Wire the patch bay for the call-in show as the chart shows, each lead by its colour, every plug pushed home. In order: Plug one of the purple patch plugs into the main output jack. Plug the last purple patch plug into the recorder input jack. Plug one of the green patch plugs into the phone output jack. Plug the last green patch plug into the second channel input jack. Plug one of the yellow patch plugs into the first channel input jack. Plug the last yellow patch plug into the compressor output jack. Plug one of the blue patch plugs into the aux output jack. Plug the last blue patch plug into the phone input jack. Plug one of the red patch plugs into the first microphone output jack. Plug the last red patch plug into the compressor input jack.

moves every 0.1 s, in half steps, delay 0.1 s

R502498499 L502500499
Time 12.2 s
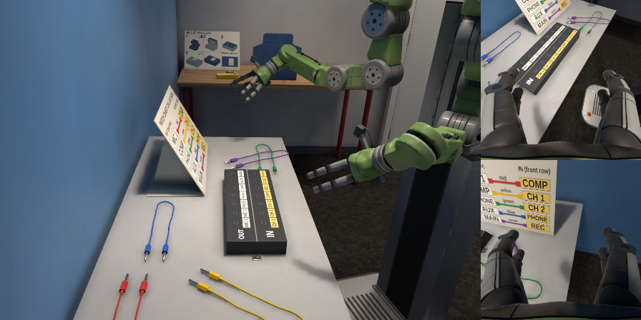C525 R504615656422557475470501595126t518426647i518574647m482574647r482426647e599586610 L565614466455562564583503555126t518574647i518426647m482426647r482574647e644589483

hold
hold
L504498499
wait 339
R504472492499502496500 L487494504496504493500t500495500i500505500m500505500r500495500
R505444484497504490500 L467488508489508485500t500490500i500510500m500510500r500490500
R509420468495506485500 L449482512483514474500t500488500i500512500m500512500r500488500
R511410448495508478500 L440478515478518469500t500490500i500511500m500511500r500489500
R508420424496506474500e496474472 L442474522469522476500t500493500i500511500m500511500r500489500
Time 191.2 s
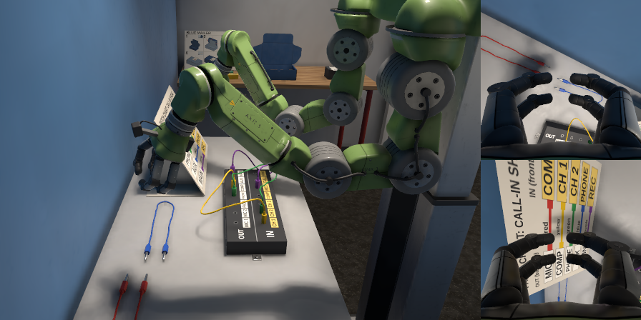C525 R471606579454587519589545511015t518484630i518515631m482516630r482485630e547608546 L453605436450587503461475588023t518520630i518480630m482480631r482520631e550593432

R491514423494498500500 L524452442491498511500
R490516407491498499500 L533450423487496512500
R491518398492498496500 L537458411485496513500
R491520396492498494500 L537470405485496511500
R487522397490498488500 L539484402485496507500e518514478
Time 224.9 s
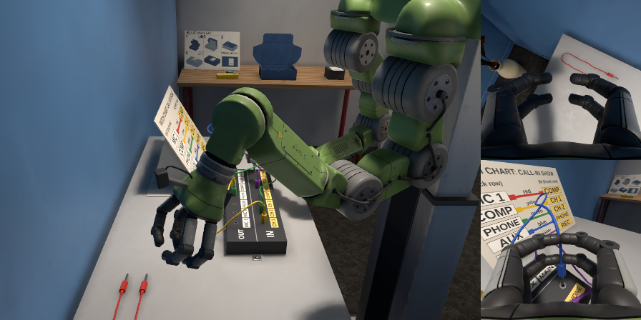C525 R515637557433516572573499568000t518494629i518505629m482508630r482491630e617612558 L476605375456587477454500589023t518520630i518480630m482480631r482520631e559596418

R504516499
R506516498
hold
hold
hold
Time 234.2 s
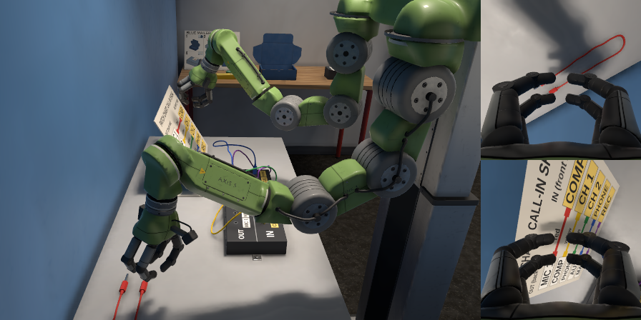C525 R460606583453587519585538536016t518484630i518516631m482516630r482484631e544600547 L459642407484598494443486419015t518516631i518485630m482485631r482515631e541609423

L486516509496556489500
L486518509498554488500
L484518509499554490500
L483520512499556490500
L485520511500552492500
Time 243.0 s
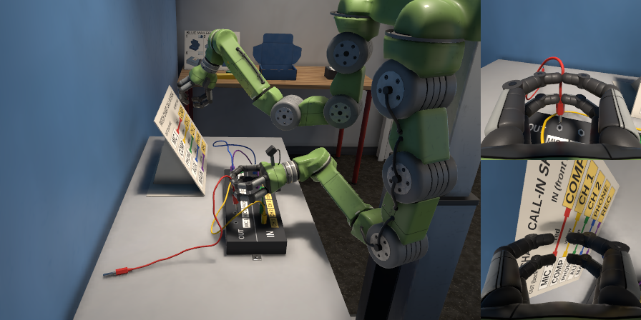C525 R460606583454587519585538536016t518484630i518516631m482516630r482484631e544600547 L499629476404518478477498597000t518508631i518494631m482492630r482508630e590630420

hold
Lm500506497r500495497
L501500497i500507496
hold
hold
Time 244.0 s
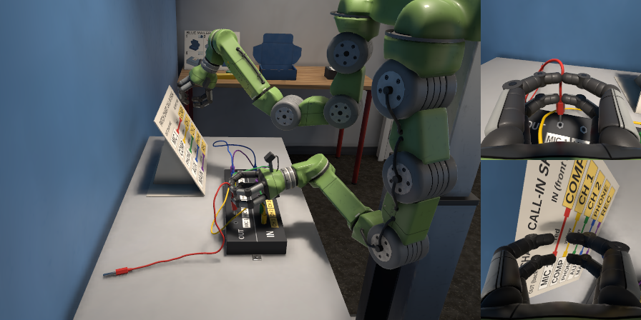C525 R460606583453587519585538536016t518484630i518516631m482516630r482484631e544600547 L498635476404519478478500597000t518508632i518494631m482491631r482509631e591630420

L501520497
L503516497
L506514500
L509514501
L506510500
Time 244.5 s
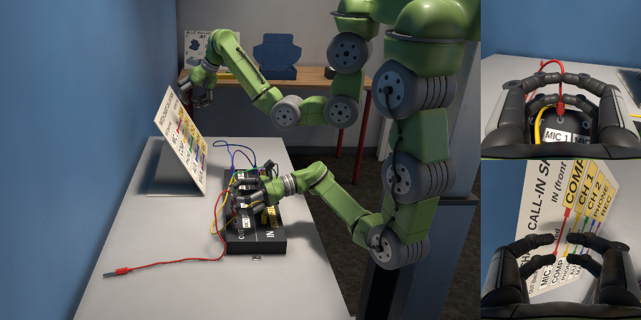C525 R460606583453587519585538536016t518484630i518516631m482516630r482484631e544600547 L499640477404519478478499598000t518508632i518494631m482491631r482509631e591630420

hold
hold
hold
L504510499503500489500
L506518500506500477500
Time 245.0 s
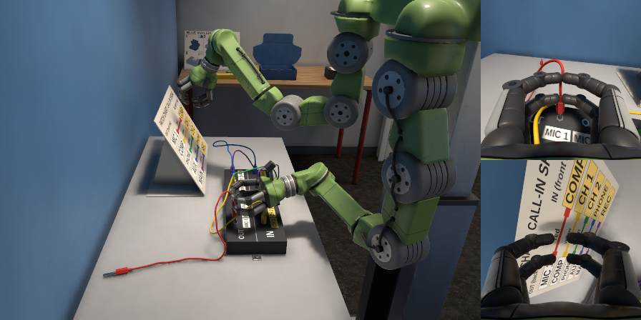C525 R460606583453587519585538536016t518484630i518516631m482516630r482484631e544600547 L499641477404519478478499598000t518508632i518494631m482491630r482509630e591630420

L506524500506500473500r500494497
L504528499504500474500t500494496i500508495m500507496r500493496
L501526497506500477500i500509495m500508496r500492496
L499530498504500480500t500493495i500510494m500509495r500491495
L499524498m500510495
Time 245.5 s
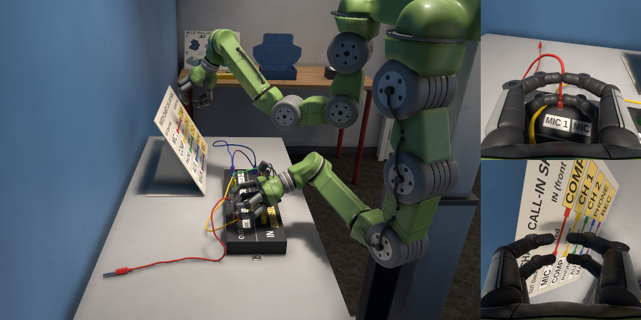C525 R460606583453587519585538536016t518484630i518516631m482516630r482484631e544600547 L500646477411540480477499597000t518508632i518494631m482491631r482509630e591630421

L504518499t500492494i500511493m500511494r500490494
L504518499i500512493r500489494
Lt500491494i500513492m500512493r500488493
L504512499m500513493
L504508499t500490493i500514491m500514492r500487492
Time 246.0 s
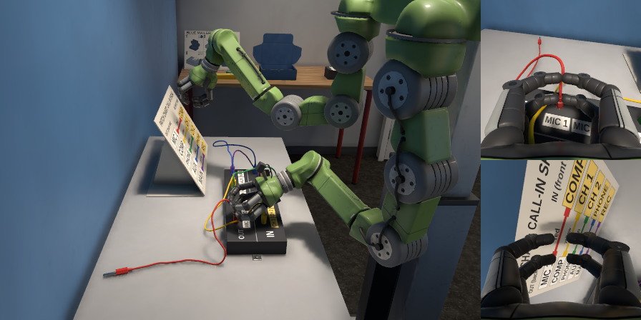C525 R460606583453586519585538536016t518484630i518516631m482516630r482484631e544600547 L500647477412542480477499597000t518508631i518494631m482490630r482509630e590630422

Lm500515492r500486492
L504506499t500489493i500516490m500515491r500485491
Lt500489492i500516489m500516490
Lr500484490
Lr500485490
Lt500493494i500510493m500511493r500490493
Lt500501497i500499497m500502497r500499497
Lt500507499i500491500m500495500r500506500
Lt500508500i500490500m500494500r500507500
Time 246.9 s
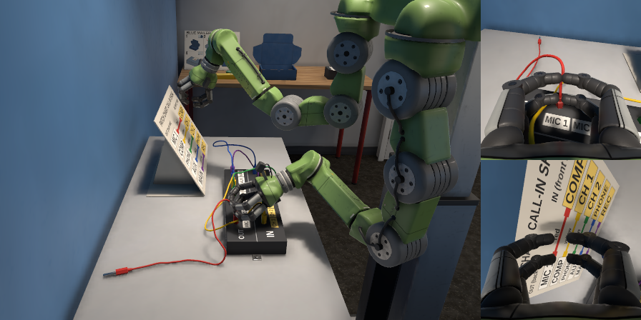C525 R460606583453587519585538536016t518484630i518516631m482516630r482484631e544600547 L500647477412543480477499597000t518508630i518494630m482490631r482509630e591630422

Lt500508501i500490502m500493501r500508501
L503506497t500503501i500495501m500493502
Li500499500m500493502r500501500
L505504496t500499500r500499500
L514496498i500501500m500493503
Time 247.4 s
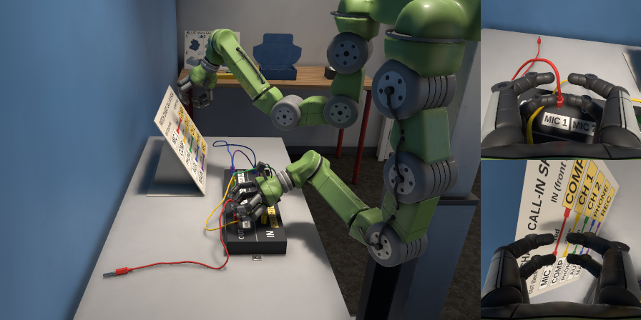C525 R460606583453587519585538536016t518484630i518516631m482516630r482484631e544600547 L500647477412543480478499597017t518517631i518484631m482487629r482517630e591630422

L525484501
L533474506
L535472506500500500500m500500501
L522480504m500501500
L509494501m500502500
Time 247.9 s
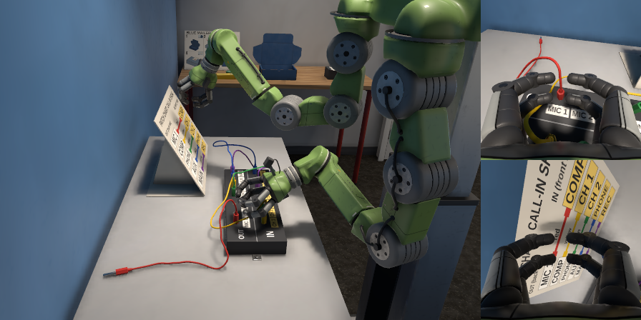C525 R460606583454587519585538536016t518484630i518516631m482516630r482484631e544600547 L506643478412543480478499598015t518516630i518484631m482480632r482516630e590629420

Lm500503499
Lm500504499
hold
L501494497m500503499
L494476494
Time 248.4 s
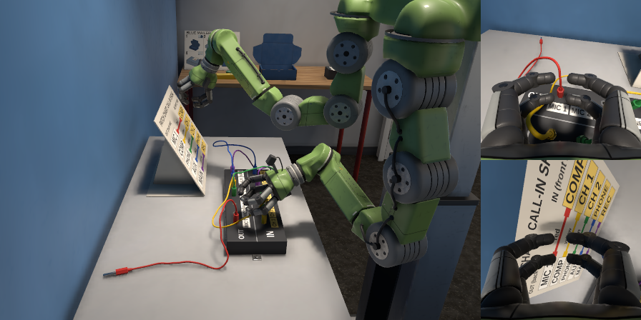C525 R460606583454587519585538536016t518484630i518516631m482516630r482484631e544600547 L507642479412543480478499597015t518516630i518484631m482483631r482516630e590629420

R503498497 L486456490m500502499
L481450487504498499500e500504513
L481456485508496500500m500501500e498504513
L480460483510496499500m500499500e500498513
L480462483510496499500
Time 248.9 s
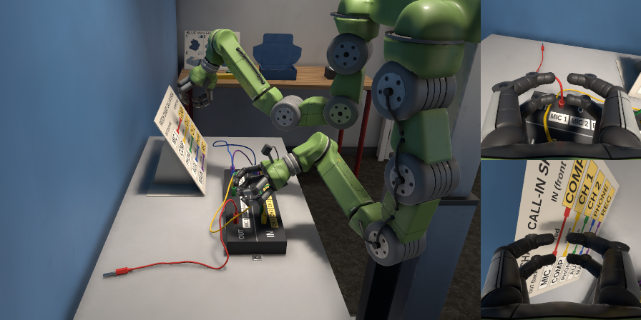C525 R460606583454587519585538536016t518484630i518516631m482516630r482484631e544600547 L503633476413544480476497597015t518516630i518484631m482486630r482516630e590630423

L473460479520490498500
L461458470536480495500
L455460464546472494500
L455468464550470493500
L458478465550468493500
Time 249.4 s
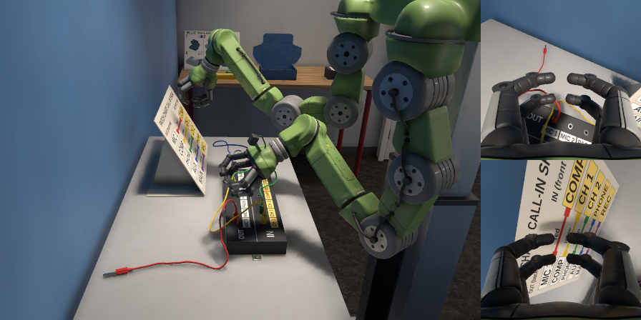C525 R460606583453587519585538536016t518484630i518516631m482516630r482484631e544600547 L494623470417553481463474589015t518516630i518484631m482485630r482516630e587628429

L460484464548468491500
L460488466546466492500
L462492466543464491500
L463494468543462491500
L463496470543462491500
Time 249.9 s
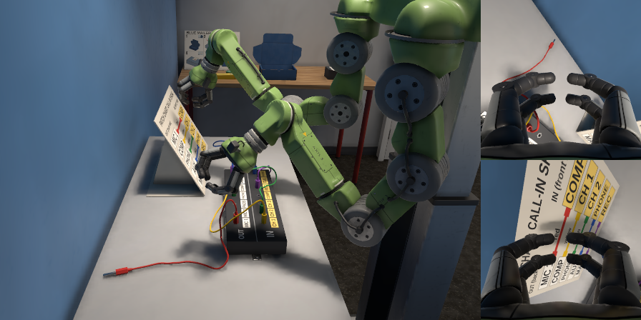C525 R460606583453587519585538536016t518484630i518516631m482516630r482484631e544600547 L482620461427567484437446556015t518516630i518484631m482484630r482516630e578626437

L466500471541460491500
L466502473539460490500
L467502475539458490500
L469502474537456491500
L469504474534456489500
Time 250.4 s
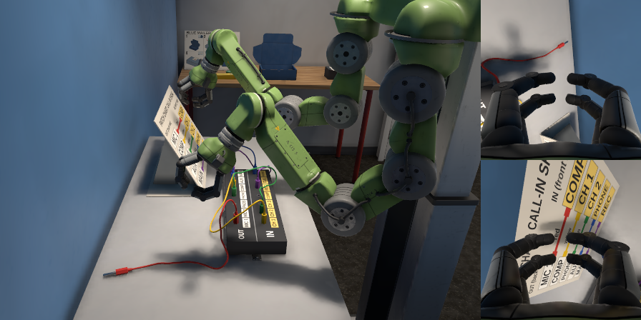C525 R460606583453587519585538536016t518484630i518516631m482516630r482484631e544600547 L473620454440579487420440507015t518516630i518484631m482484630r482516630e565621440

L469506476534454489500
L470506478532452488500
L468506478532452488500
L469508480530452489500
L471512480527452487500
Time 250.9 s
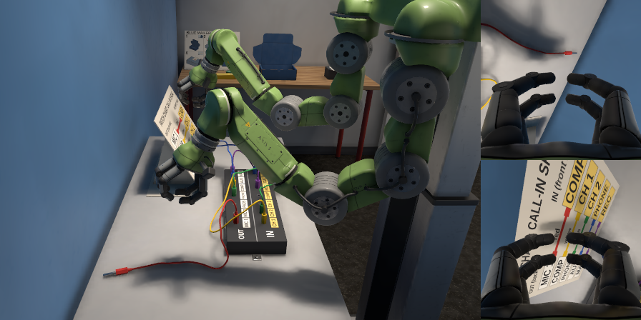C525 R460606583453587519585538536016t518484630i518516631m482516630r482484631e544600547 L464622448454588489423454455015t518516630i518484631m482484630r482516630e553614439

L469514482526450488500
L469514482524448488500
L470518484523448487500
L470522484521448487500
L470526484519448486500
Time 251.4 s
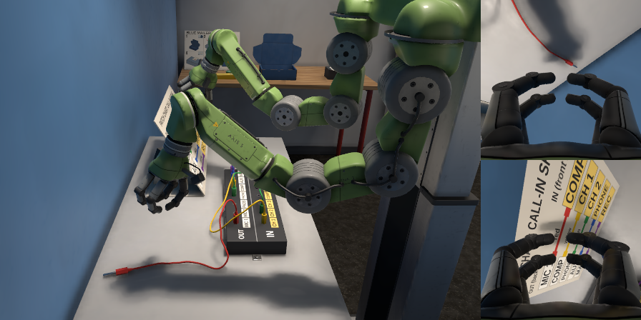C525 R460606583453587519585538536016t518484630i518516631m482516630r482484631e544600547 L456627444470595493449478417015t518516630i518484631m482484630r482516630e542605438

L471530486517448486500
L474536489515446487500
L476542491514446485500
L477548493512446484500
L479552492510446484500
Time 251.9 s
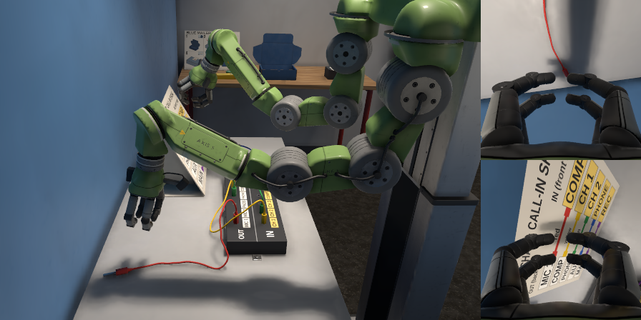C525 R460606583453587519585538536016t518484630i518516631m482516630r482484631e544600547 L448637441486599497494496400015t518516630i518484631m482484630r482516630e531597436

L482558495508448487500
L487560498507454487500
L491556499503468491500
L495546497
L499528496
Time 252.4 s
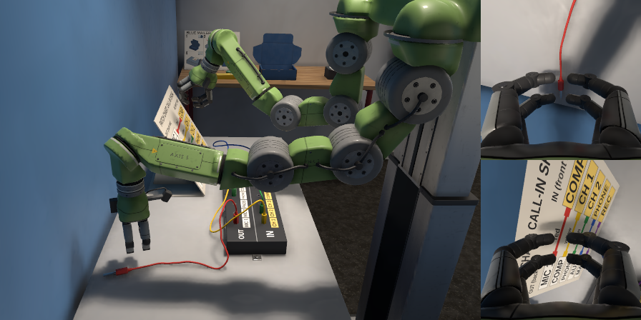C525 R460606583453587519585538536016t518484630i518516631m482516630r482484631e544600547 L444652440501600500536500407015t518516630i518484631m482484630r482516630e521592435

R504496499 L501512497
L504500499501500502500
hold
hold
L502500499
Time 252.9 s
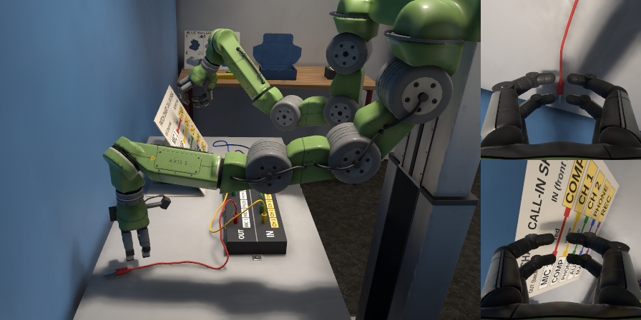C525 R460605583453587519585538536016t518484630i518516631m482516630r482484631e544600547 L443656440500600501537500407015t518516630i518484631m482484630r482516630e520593435

hold
R501498497
hold
hold
L504502499
L502518499
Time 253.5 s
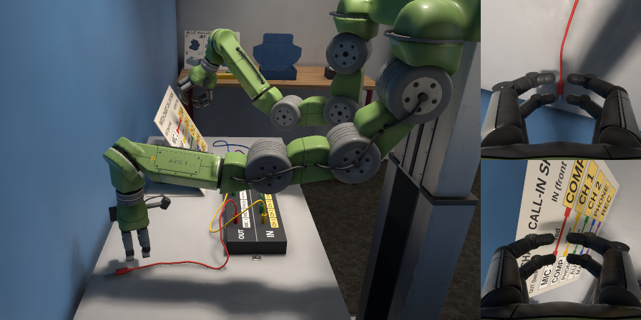C525 R460605583453587519585538536016t518484630i518516631m482516630r482484631e544600547 L443656440500600501537500407015t518516630i518484631m482484630r482516630e520593435

L501536497498498501500
Re498502501 L501548497e494490502
L502552499501498502500
L502544499501498502500
L504532499
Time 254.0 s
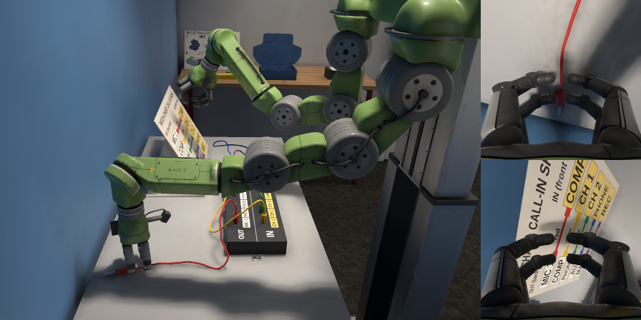C525 R460606583454587519585538536016t518484630i518516631m482516630r482484631e544600547 L443667440501600500538500408015t518516630i518484631m482484630r482516630e519592435

L502516499
L504510499
hold
hold
hold
Lt500495500i500505500m500505500r500495500
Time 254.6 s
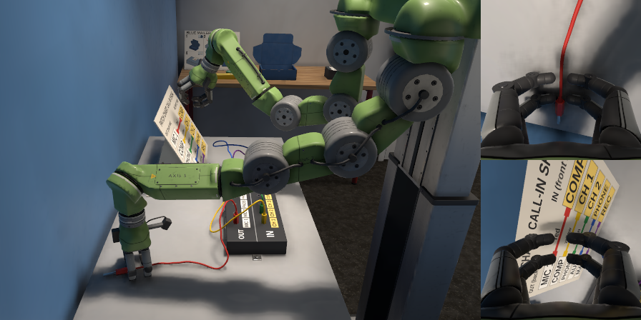C525 R460605583453587519585538536016t518484630i518516631m482516630r482484631e544600547 L443671440500600500538500408015t518516630i518485630m482485630r482516630e519593435

hold
hold
Lt500497500i500505500m500505500r500496500
Lt500497500i500505500r500496500
Lt500497500m500499500r500501500
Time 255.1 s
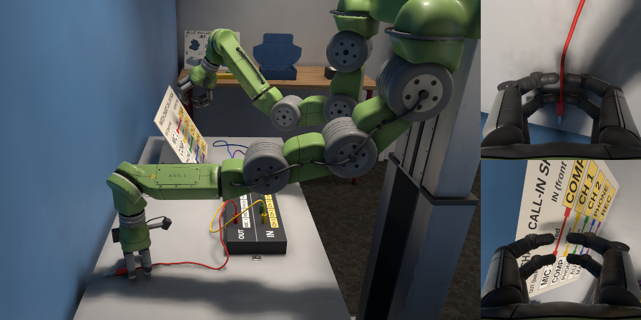C525 R460605583453587519585538536016t518484630i518516631m482516630r482484631e544600547 L443671440500600500538500408003t518510630i518491630m482490630r482511630e519593435

Lt500496500i500505500m500499500r500501500
Lt500496500i500505500
Lt500495500i500506500
Lt500498498i500504497m500504498r500496498
Lt500494495i500511493m500510495r500490495
Lt500490492i500516488m500515491r500485491
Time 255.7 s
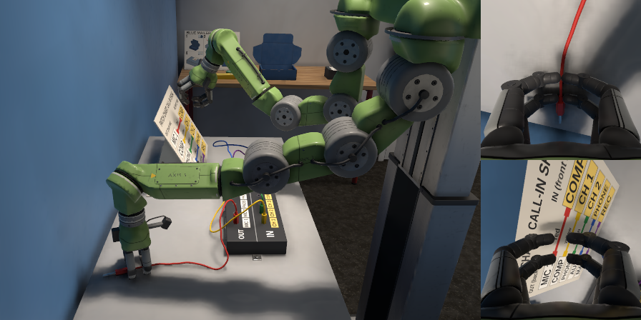C525 R460605583453587519585538536016t518484630i518516631m482516630r482484631e544600547 L443670440500600500538500408000t518508631i518492632m482490630r482510630e519593435

L503498497t500489493i500517489m500515491r500485491
L503490497r500486492
L504476499t500491495i500514492m500512494r500489494
L502462499t500494497i500509495m500507497r500493497
L502456499t500495497i500508496m500506497r500495498
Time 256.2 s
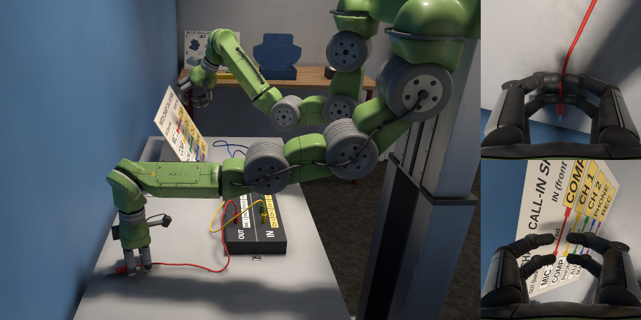C525 R460605583454587519585538536016t518484630i518516631m482516630r482484631e544600547 L443668440500600500538500408000t518507631i518493631m482491630r482508629e520593435

L502454499r500494497
L502460499
hold
hold
hold
